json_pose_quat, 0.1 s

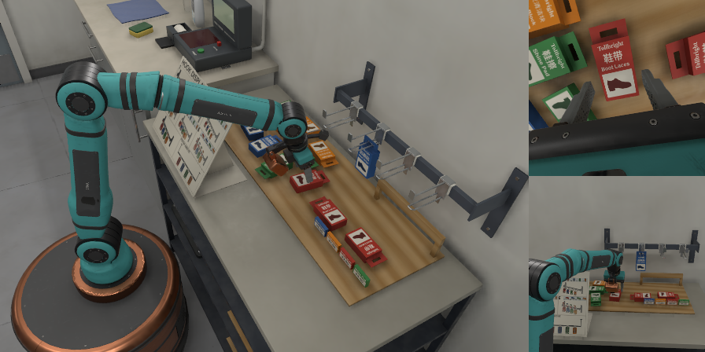R 619 -409 73, 25 -10 -96, -36 -93 0, 69. Base. Camera -208 -1056 1031, 51 51 -69, 72 -69 3
{"arm": {"position": [0.619, -0.409, 0.073], "rotation": [0.026, 0.973, -0.183, 0.135], "gripper": 0.069}, "base": [0.000, 0.000, 0.000]}

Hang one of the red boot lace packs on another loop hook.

{"arm": {"position": [0.621, -0.411, 0.063], "rotation": [0.026, 0.973, -0.183, 0.139]}}
